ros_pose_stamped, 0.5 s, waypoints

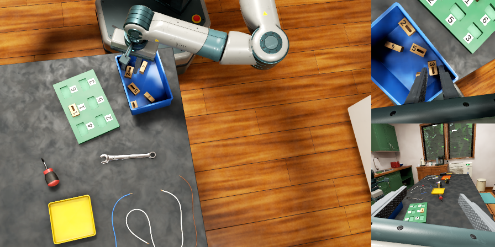R 648 -167 1085, 56 83 -7, 79 -56 -24, 128. L 531 206 866, 12 -5 -99, 30 -95 8, 28. Camera 951 489 2084, -28 -3 -96, -51 85 12
right_pose: {position: {x: 0.6476, y: -0.1673, z: 1.0852}, orientation: {x: -0.684, y: -0.263, z: -0.558, w: 0.390}}
right_gripper: {position: 0.1280}
left_pose: {position: {x: 0.5306, y: 0.2062, z: 0.8658}, orientation: {x: 0.986, y: 0.156, z: 0.056, w: 0.034}}
left_gripper: {position: 0.0278}

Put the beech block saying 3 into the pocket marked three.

right_pose: {position: {x: 0.6473, y: -0.1672, z: 1.0854}, orientation: {x: -0.683, y: -0.263, z: -0.559, w: 0.390}}
left_pose: {position: {x: 0.5293, y: 0.2095, z: 0.8445}, orientation: {x: 0.987, y: 0.154, z: 0.051, w: -0.008}}
